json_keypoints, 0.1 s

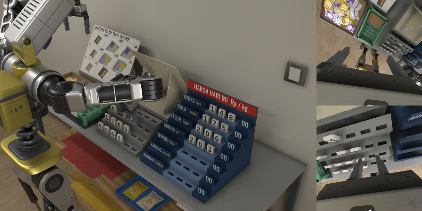R 395 -154 147, 26 1 -97, 1 -100 0, 37. L 403 220 469, 0 0 -100, 30 -95 0, 110. Base. Camera -445 -1208 1043, 59 61 -53, 71 -70 -2
{"right": {"points": [363.8, -154.9, 263.0, 394.9, -125.8, 147.2, 395.4, -182.6, 147.0]}, "left": {"points": [402.8, 220.3, 588.9, 422.3, 158.4, 468.8, 383.4, 282.4, 468.9]}, "base": [0.0, 0.0, 0.000]}

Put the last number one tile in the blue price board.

{"right": {"points": [354.4, -103.4, 257.0, 385.4, -74.0, 141.3, 385.9, -130.8, 140.9]}, "left": {"points": [402.9, 220.2, 589.0, 422.4, 158.2, 469.0, 383.5, 282.3, 469.0]}}
